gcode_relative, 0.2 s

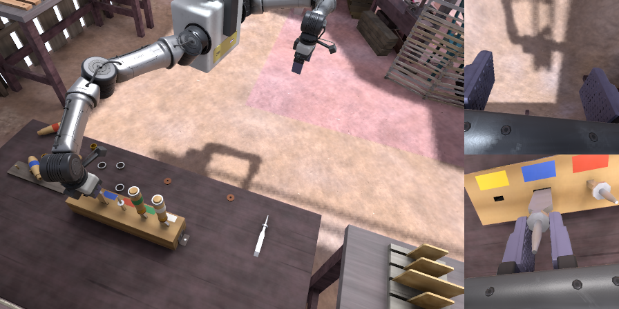R 117 -850 184, -4 21 -98, 98 18 0, 19. L 449 3 277, 0 0 -100, 0 -100 0, 94. Base. Camera 678 -1064 983, -26 56 -79, 87 49 6

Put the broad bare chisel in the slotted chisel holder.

T1 G91 G1 X-0.5 Y1.6 Z-8.8 A0.0 B0.0 C0.0 S9.9
